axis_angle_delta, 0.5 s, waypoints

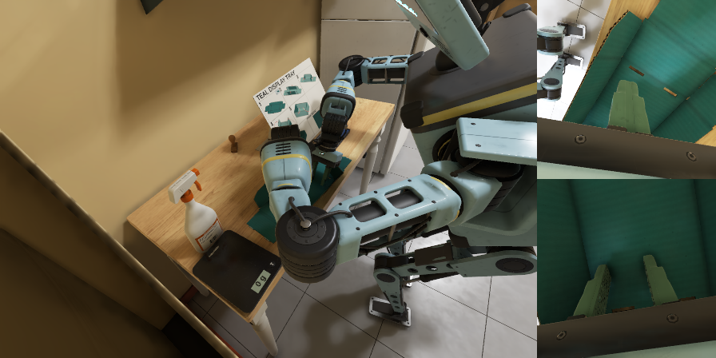R 414 51 17, 12 40 -91, 95 -30 0, 40. L 439 210 90, -9 2 -100, 100 1 -9, 0. Base. Camera 247 677 658, 37 -62 -69, -90 -41 -12

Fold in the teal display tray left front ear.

right position: 0.1 0.0 -1.6; rotation: -0.82 0.57 0.05 1.0; gripper: 4.0
left position: -5.4 7.5 -1.5; rotation: 0.61 0.17 0.78 19.3
base: 0.0 0.0 0.0
